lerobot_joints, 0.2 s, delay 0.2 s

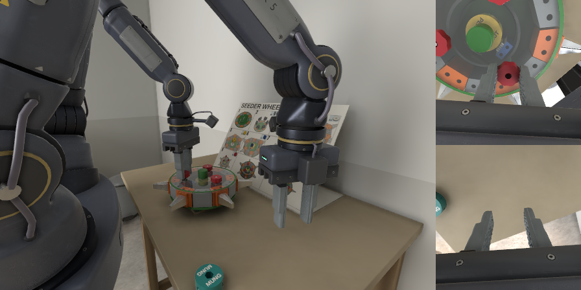R joints -29 31 -48 107 5 46 90, 428 -284 101, 0 0 -100, 96 -28 0, 38. L joints -59 38 -31 116 3 41 158, 348 21 93, 0 0 -100, -79 -61 0, 26. Torso joints 491. Base. Camera 175 -487 300, 47 85 -24, 87 -49 -2
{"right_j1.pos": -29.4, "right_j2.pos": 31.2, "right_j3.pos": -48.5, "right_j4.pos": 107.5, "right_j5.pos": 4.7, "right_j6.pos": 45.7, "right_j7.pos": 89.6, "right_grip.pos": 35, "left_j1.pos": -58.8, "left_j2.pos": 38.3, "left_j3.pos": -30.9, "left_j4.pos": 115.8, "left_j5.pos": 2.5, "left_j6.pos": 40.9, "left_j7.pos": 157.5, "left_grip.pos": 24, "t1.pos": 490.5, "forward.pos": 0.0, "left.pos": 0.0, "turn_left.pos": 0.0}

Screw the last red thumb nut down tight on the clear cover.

{"right_j1.pos": -29.4, "right_j2.pos": 31.2, "right_j3.pos": -48.4, "right_j4.pos": 107.4, "right_j5.pos": 4.8, "right_j6.pos": 45.8, "right_j7.pos": 89.6, "right_grip.pos": 35, "left_j1.pos": -54.9, "left_j2.pos": 37.9, "left_j3.pos": -26.3, "left_j4.pos": 116.1, "left_j5.pos": -1.5, "left_j6.pos": 39.9, "left_j7.pos": 144.2, "left_grip.pos": 0, "t1.pos": 490.4, "forward.pos": 0.0, "left.pos": 0.0, "turn_left.pos": 0.0}
